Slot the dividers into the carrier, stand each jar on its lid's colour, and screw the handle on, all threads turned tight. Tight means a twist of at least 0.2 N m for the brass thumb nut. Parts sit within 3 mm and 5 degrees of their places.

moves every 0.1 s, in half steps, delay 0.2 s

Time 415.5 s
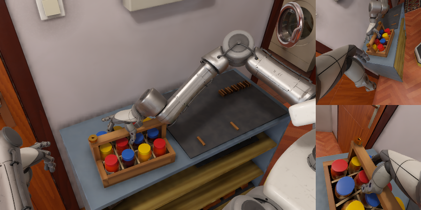C543 R468709426494599487410500543058t512512633i525586635m507586636r481659603e572625455 L421671355500600500470500405077t511496634i525403636m506402635r481344605e470621269

R503508499t500503500
hold
R502502501
Rt500502500
Rt500499501i500492500m500493500
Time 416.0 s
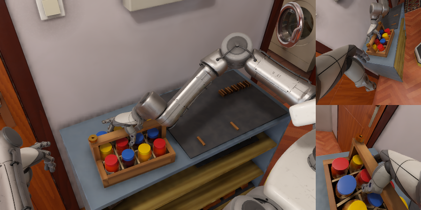C543 R468712426494599488410500543057t513513633i525586635m507586636r481659603e571627455 L421671355500600500470500405077t511496634i525403636m506402635r481344605e470621269

Rt502512502m500492500
Rt502515502
hold
hold
Ri499499500m499498499
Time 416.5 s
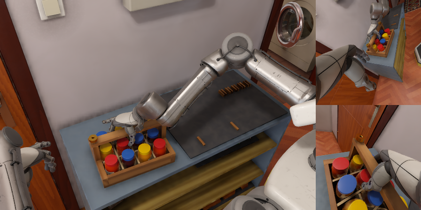C543 R469712426493599488410499543044t513519634i525578635m507579636r481659603e571627455 L421670354500600500470500405077t511496634i525403636m506402635r481344605e470621269

Ri499498501m499497499
Ri499497501
Ri500496501m500496499
Ri500496500
Ri501496499
hold
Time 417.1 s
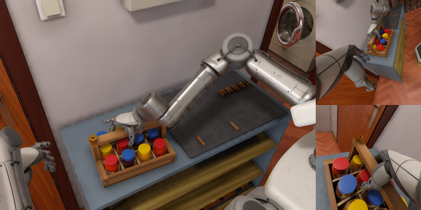C543 R469712425492599488410498543042t513519635i524577636m506578635r481659603e571628455 L421670354500600500470500405077t511496634i525403636m506402635r481344605e470621269

hold
R499500504
hold
R499496504
R499494504
R499496502
R502496501
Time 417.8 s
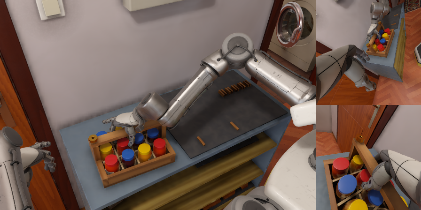C543 R469712425492599488410498543042t513518635i526576636m506577635r481659603e571628455 L421670355500600500470500405077t511496634i525403636m506402635r481344605e470621269

R502498501
R500502500
R500504500
R501506503
hold
hold
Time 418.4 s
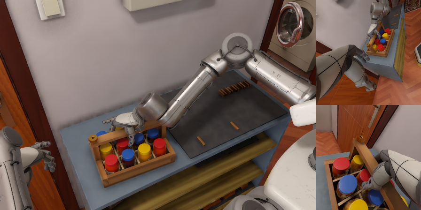C543 R469712425493599488410499543042t513519635i526576636m506577635r481659603e571628455 L421670355500600500470500405077t511496634i525403636m506402635r481344605e470621269

Rt499496498i500512500m500511500
Ri499512500m500510500
Ri499512499m499510499
Ri500503500m500503500
Rt500499499i501498500m500499500
Rt500499499i501495500
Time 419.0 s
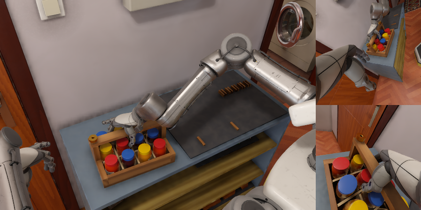C543 R468712425494599488410500543058t513514633i525589635m506588635r481659603e571628455 L421671355500600500470500405077t511496634i525403636m506402635r481344605e470621269

Rt500500499m500497500
R503498499t500501499i500498500
Rt500502499
Rt500503499
Rt501503499
hold
R504496501
R504490501
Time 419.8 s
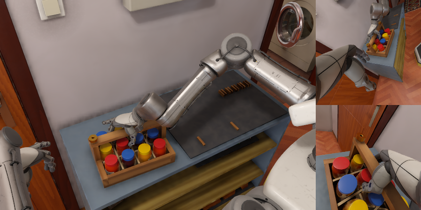C543 R468713425494599488410500543052t513517631i526584636m506585635r481659603e571628455 L421671355500600500470500405077t511496634i525403636m506402635r481344605e470621269

R504482501t500502500
R504478501
R504478501i500501500m500501500
Rt500501499i499501500
hold
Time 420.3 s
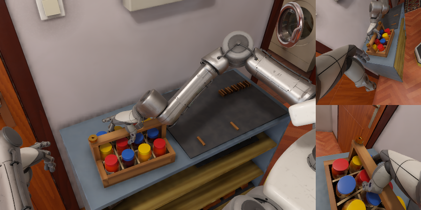C543 R469710426494599487410500543049t514519631i526584636m506585635r481659603e572626455 L421671355500600500470500405077t511496634i525403636m506402635r481344605e470621269

Rt500501500
R504496499t500501500
R504496499
hold
R502502501506500502500e492500493
R503504499509500503500t500502499e492502493
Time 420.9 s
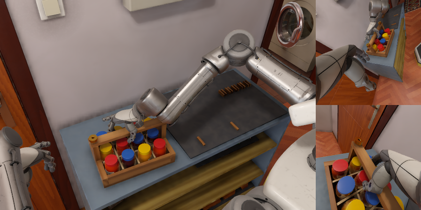C543 R469708426494599487410500543048t514521630i525585636m506586635r481659603e572625455 L421671355500600500470500405077t511496634i525403636m506402635r481344605e470621269

R503508499508500503500t501503499e491508495
R503514499t501503499
R503514499
R503512499
R503508499t500502500
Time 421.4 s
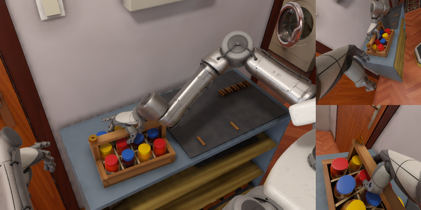C543 R468711426492599492410496543045t515524629i525585636m506586635r481659603e571626455 L421671355500600500470500405077t511496634i525403636m506402635r481344605e470621269

Rt500502499
Rt501503499
Rt501503499
Rt499496503i500496500m501496501
Rt499498506i500492500m501492500
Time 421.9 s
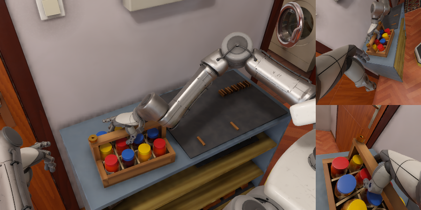C543 R469711426492599492410497543041t515528627i525585636m506586635r481659603e571627455 L421671355500600500470500405077t511496634i525403636m506402635r481344605e470621269

Rt500505506m500493500
Rt500505506i500493500
Rt500505504i500491498m499494499
Rt500502504i499489498m500491499
Rt500500502i499490497m500489497
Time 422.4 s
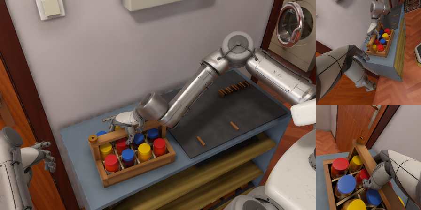C543 R469710425492599492410496543036t515528634i525580636m506581636r481659603e571626455 L421670354500600500470500405077t511496634i525403636m506402635r481344605e470621269

Rm501489497
Ri499498499m501493497
hold
hold
hold
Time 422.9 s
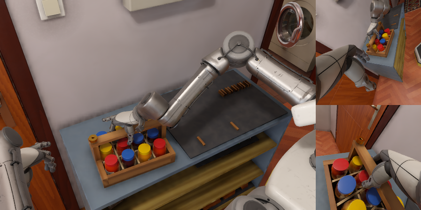C543 R469709425493599492410497543034t514522636i524571634m507573634r481659603e571625454 L421670354500600500470500405077t511496634i525403636m506402635r481344605e470621269

R501518503
R501516503
R501514503
hold
R502514501i502509502m499507502
R503516499i502511502m498512502
R502520501i503513502m497514502
Ri501503501m498505501
R499522502i499497500m501496500
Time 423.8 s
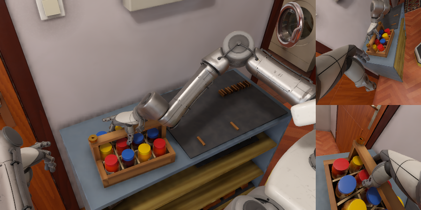C543 R469709425492599492410496543039t514526636i526581635m506582636r481659603e571625454 L421670355500600500470500405077t511496634i525403636m506402635r481344605e470621269

R499522502i498494500m502492499
Rt500501501
hold
R499500502t500502501i500497499m500495499
Ri500496498m500493498
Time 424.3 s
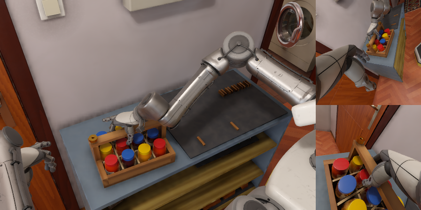C543 R469709425492599492410496543037t514527636i525579636m506580636r481659603e571626454 L421670354500600500470500405077t511496634i525403636m506402635r481344605e470621269

R499504502i500495498m500495499
Rt501505500m500501500
Rt501504500i501500500m500504501
Rt498486497i500510500m500511500
Rt498488497i498516501m500512500
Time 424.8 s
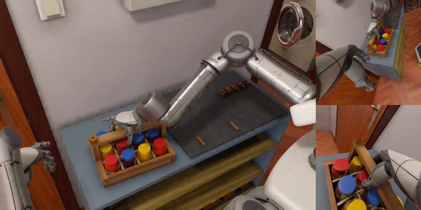C543 R469709425492599492410496543035t514524637i525575634m506576635r481659603e571625454 L421670355500600500470500405077t511496634i525403636m506402635r481344605e470621269

Ri497516501m500512500
Ri499515500m500512500
Ri501510499m500509500
hold
Ri501501499
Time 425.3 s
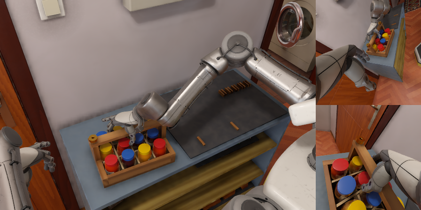C543 R468710426492599492410496543064t512513634i523594635m506592635r481659603e571626455 L421671355500600500470500405077t511496634i525403636m506402635r481344605e470621269

hold
hold
hold
Rt500498500
hold
hold
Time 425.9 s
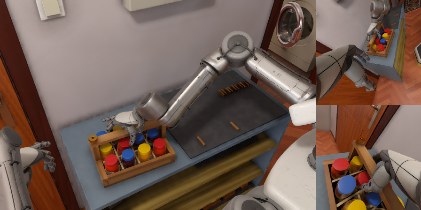C543 R469710425492599492410497543068t512513634i524598634m506597635r481659603e571626455 L421671355500600500470500405077t511496634i525403636m506402635r481344605e470621269

R503496499498500499500
R504494501496500499500
R504492501
R504492501496498499500i500500501
R504490501494498498500m500501500
R504490501
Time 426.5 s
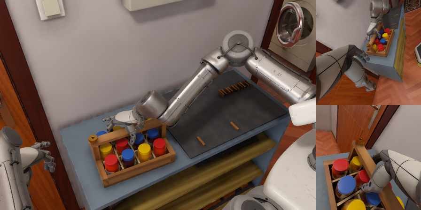C543 R469709425493599490409498542070t512511634i524598634m506597635r481659603e571625455 L421671355500600500470500405077t511496634i525403636m506402635r481344605e470621269

Ri501499501
hold
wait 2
Rt500499499i500489500m500489500
Rt500502500
Rt500503500
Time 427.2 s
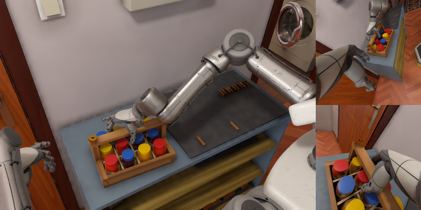C543 R469708426494599488409500542070t512511634i525597635m507598635r481659603e572624455 L421671355500600500470500405077t511496634i525403636m506402635r481344605e470621269

hold
hold
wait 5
R500502500
R500508500
R501512498
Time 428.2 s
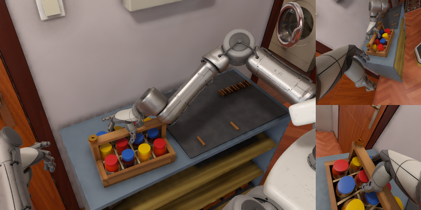C543 R469708426494599488409500542057t513514634i525587635m506587635r481659603e572624455 L421671355500600500470500405077t511496634i525403636m506402635r481344605e470621269

R501512498
R501512498
R503512497
Rt500501500
Rt500501501
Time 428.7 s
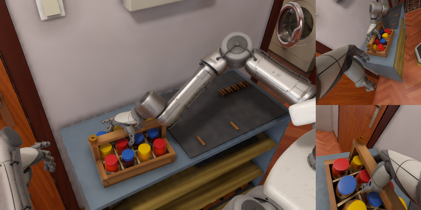C543 R468711425494599488409500542057t513514634i525587635m506587635r481659603e571627455 L421671355500600500470500405077t511496634i525403636m506402635r481344605e470621269

Rt500502501
hold
Rt500497500i500493500m500492500
R502500501498500499500t501508500i500490500m500491500
Rt502511500
Rm500495500
Rm500498500
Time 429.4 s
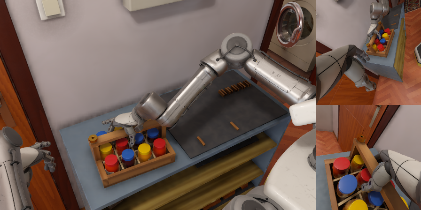C543 R468712425494599488409500542051t513514635i525581635m506581635r481659603e571628455 L421671355500600500470500405077t511496634i525403636m506402635r481344605e470621269

Ri499499500m500497500
Ri499498500
Rm500496499
Ri499497499
Rm500496499
Ri500497499m500496499
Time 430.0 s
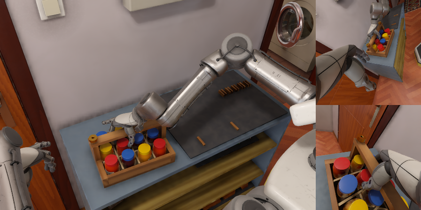C543 R468712425494599487409500542042t513519635i525578636m506578636r481659603e571628455 L421671355500600500470500405077t511496634i525403636m506402635r481344605e470621269

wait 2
Rt499493500i499514500m500512500
Rt498490500i497517501m500513501
Rt498488500i497517500m499514501
R502498501t499492501i500513500m500513500
Rt500500501i502505499m500509499
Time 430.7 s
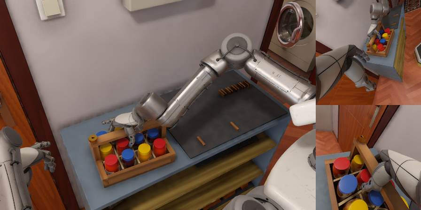C543 R468712425494599487409500542052t513515635i524584635m506583635r481659603e571628455 L421671355500600500470500405077t511496634i525403636m506402635r481344605e470621269

Rt502510501m500504499
Rt503519500i501498500
hold
hold
hold
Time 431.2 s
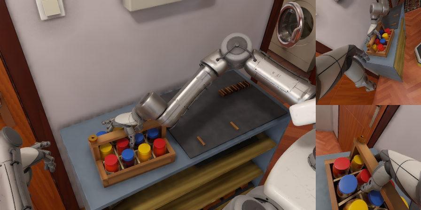C543 R468712425494599487409500542069t512513636i524598635m506598635r481659603e571628455 L421670355500600500470500405077t511496634i525403636m506402635r481344605e470621269

hold
hold
Rt500497500
Rt497479499
Rt496473497
Rt497478497
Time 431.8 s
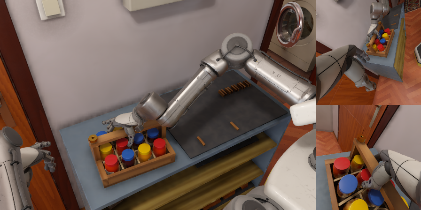C543 R469712425494599488409500542061t513520635i524597635m506598635r481659603e571628455 L421671355500600500470500405077t511496634i525403636m506402635r481344605e470621269

Rt498484496
Rt499493498
Rt500501500
Rt501509502
Rt501506502
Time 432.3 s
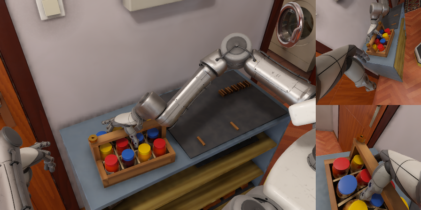C543 R468712425495599487409500542092t509489631i524597635m506598635r481659603e571628455 L421671355500600500470500405077t511496634i525403636m506402635r481344605e470621269

hold
hold
hold
R504492501
R506484502t500501500e499488496
R506480502e500484494
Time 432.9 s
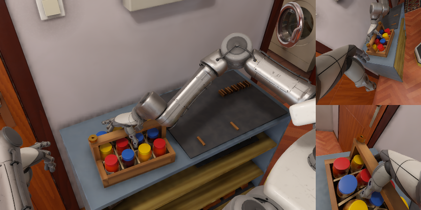C543 R468712425494599487409500542087t509495633i524597635m506598635r481659603e571628455 L421671355500600500470500405077t511496634i525403636m506402635r481344605e470621269

R506476502e502482494
R504460501e505474493
R504444501e507464492
R504438499e508462490
R505438498i501501500e509462488
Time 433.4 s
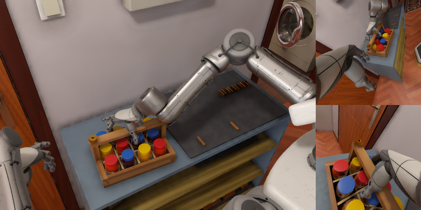C543 R469707426495599487409501542086t510496633i524597635m506598635r481659603e572623455 L421671355500600500470500405077t511496634i525403636m506402635r481344605e470621269

R503438499e507462486
R502440501e507466488
R503462499e503482492
R504486499e498496495
hold
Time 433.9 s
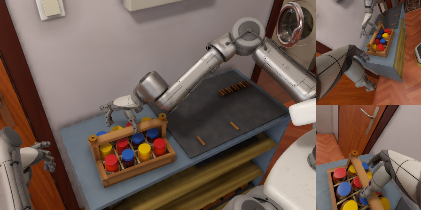C543 R469690426495599487409501542086t510496633i525598635m506598635r481659603e576612452 L421671355500600500470500405077t511496634i525403636m506402635r481344605e470621269

hold
R495500515499498502500t500503500i501498500m501498500r500478519
R486502533499496502500t501506500i501495500m501495500r504423525
R478506549500496500500t501509500i500492500m501492500r507392490
R473508556502494501500t502510500i500495500m500495500r507416445
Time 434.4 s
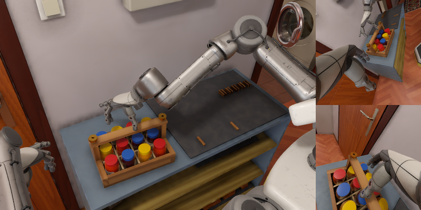C543 R468688427494599487409500541085t510496633i525598635m506597635r481654608e576611452 L421671355500600500470500405077t511496634i525403636m506402635r481344605e470621269

R479514546t502510500i500495500m500495500
R487522531500498500500t501509500i500496500m500496500e485526499
R496536516500498500500t499500501i500497500m500497500e485528499
R501550504t500513499i499490499m500491498r500500497e485534501
R503558499t500502500i500499500m500499500r501500500
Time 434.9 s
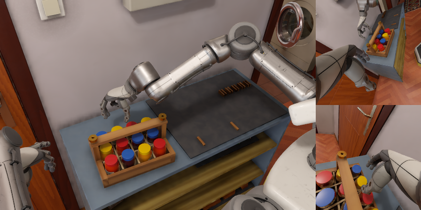C543 R462692439495599487407501538061t512511634i526588635m507588635r489544572e574618454 L421671355500600500470500405077t511496634i525403636m506402635r481344605e470621269

R504554499t500509499i500497500m500497500r501500500
R504532499t499497500i500504500m500504501r500500501
R504510499
Ri500503500
hold
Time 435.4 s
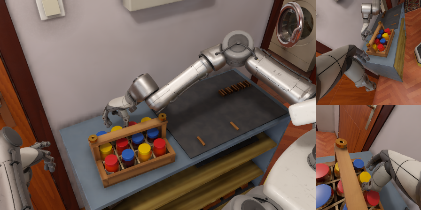C543 R462706440495599487407501537049t513518634i525584635m507584635r490544571e572626455 L421671355500600500470500405077t511496634i525403636m506402635r481344605e470621269

R502500501
R502504505
R504512508
R504522506
R504530499
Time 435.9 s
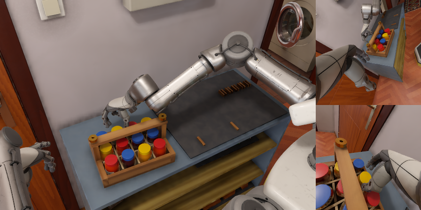C543 R462706440495599487407501537055t513515634i525587635m507586635r489544571e571626455 L421671355500600500470500405077t511496634i525403636m506402635r481344605e470621269

R503526497
R503516499
hold
R504500499
hold
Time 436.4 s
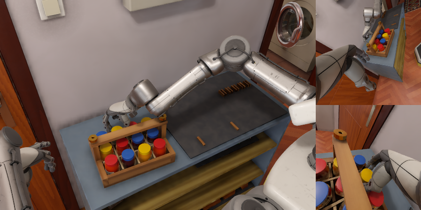C543 R462712441495599487407501537055t513515634i525587635m507586635r489544571e571631456 L421671355500600500470500405077t511496634i525403636m506402635r481344605e470621269

hold
Rt500502500i500498500m500498500
Rt501506500i500495500m500495500
Rt501509500i500492500m500492500
Rt502510500i500490500m500490500
Rt500499500i500496500m500495500
Rt500501500i501500500m500499500
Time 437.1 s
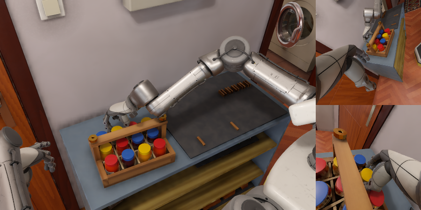C543 R462713441495599487407501537048t513519634i525583635m507583635r489544571e571631456 L421671355500600500470500405077t511496634i525403636m506402635r481344605e470621269

Rt501509499i500499500m500497499r500500498
Rt501516497i499495499m500495498r500500497
Rt501517497i499493499m500493498r500500497
Rt501516497i499491498m499491497r500500497
Rt501516497m499490497r500500497
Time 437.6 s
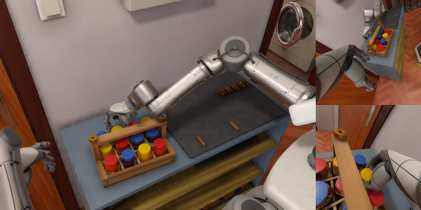C543 R462713441495599487407500537041t514522634i526579635m507580636r489544569e571631456 L421671355500600500470500405077t511496634i525403636m506402635r481344605e470621269

R504496499t501516497r500500497
R504494499t501516497m500491498r500501497
R503492499t501516497r500501497
R503492499t501516497r500501497
R503494497t501516497r500501497
R504496495t501516497
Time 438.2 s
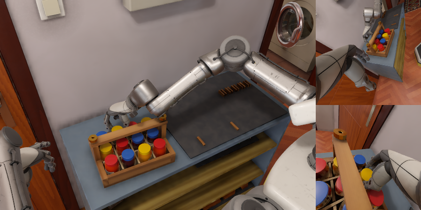C543 R462712441495599487407500537041t514522634i526578635m507579636r489545564e571631456 L421671355500600500470500405077t511496634i525403636m506402635r481344605e470621269

R503500497t501516497r500501499e490502492
R503504499t501516497r500501499e492502493
R503504499t501516497
R504502499t501516497
R504500499t501516497
